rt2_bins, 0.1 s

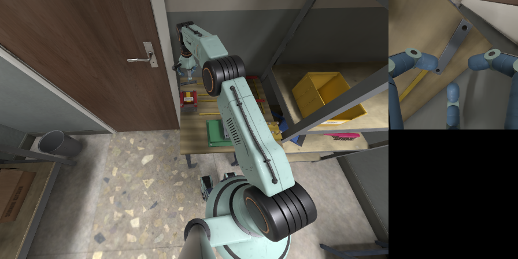R 669 156 903, 3 0 -100, 99 10 3, 42, tips 0 -29 132, 25 15 133, -25 14 132. Base. Camera 33 202 1492, 42 -6 -91, -13 -99 0

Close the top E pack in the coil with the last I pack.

0 128 128 126 128 128 128 180 128 128 128 128 128 128 128 128 128 128 128 128
